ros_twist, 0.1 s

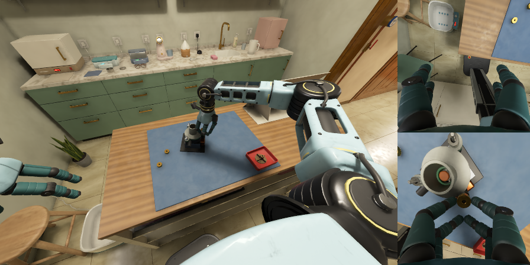R 503 -283 117, 0 0 -100, 34 -94 0, 24, tips 19 -19 131, 19 21 131, -19 8 127, -19 -8 127. L 352 213 296, 0 0 -100, 0 -100 0, 112, tips 19 66 131, 19 -66 131, -19 -66 131, -19 66 131. Base. Head -28 47. Camera 124 -38 585, 60 -33 -73, -47 -88 0

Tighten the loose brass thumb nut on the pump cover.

right_twist: {linear: {x: 0.024, y: -0.024, z: -0.002}, angular: {x: 0.00, y: 0.00, z: 1.81}}
right_gripper: {position: 0.029}
right_thumb: {thumb_x: 0.000, thumb_y: 0.000, thumb_z: 0.000}
right_index: {index_x: 0.000, index_y: 0.000, index_z: 0.000}
right_middle: {middle_x: 0.000, middle_y: 0.020, middle_z: 0.005}
right_ring: {ring_x: 0.000, ring_y: -0.020, ring_z: 0.005}
left_twist: {linear: {x: 0.000, y: 0.000, z: 0.000}, angular: {x: 0.00, y: 0.00, z: 0.00}}
left_gripper: {position: 0.112}
left_thumb: {thumb_x: 0.000, thumb_y: 0.000, thumb_z: 0.000}
left_index: {index_x: 0.000, index_y: 0.000, index_z: 0.000}
left_middle: {middle_x: 0.000, middle_y: 0.000, middle_z: 0.000}
left_ring: {ring_x: 0.000, ring_y: 0.000, ring_z: 0.000}
cmd_vel: {linear: {x: 0.000, y: 0.000}, angular: {z: 0.00}}
head: {pan: 0.00, tilt: 0.00}
